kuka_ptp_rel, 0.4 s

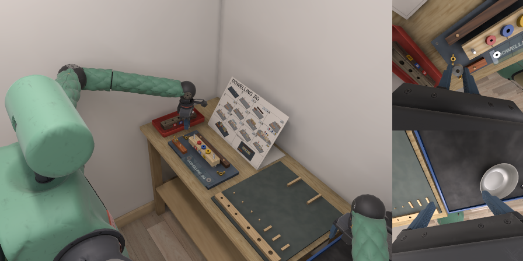R joints 59 49 -60 97 -109 97 -139, 811 -331 200, 0 0 -100, 0 -100 0, 110. L joints 66 70 -81 94 80 -76 -19, 740 570 124, 0 0 -100, -70 -72 0, 25. Torso joints 795. Camera 71 -575 1210, 41 65 -65, 85 -53 1

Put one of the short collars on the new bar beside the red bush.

R: PTP_REL {A1 0.01, A2 0.00, A3 -0.01, A4 0.09, A5 -0.02, A6 0.04, A7 0.09}
L: PTP_REL {A1 -0.64, A2 -2.83, A3 0.32, A4 1.06, A5 -1.58, A6 -0.46, A7 3.89}
L: GRIP(14.9)
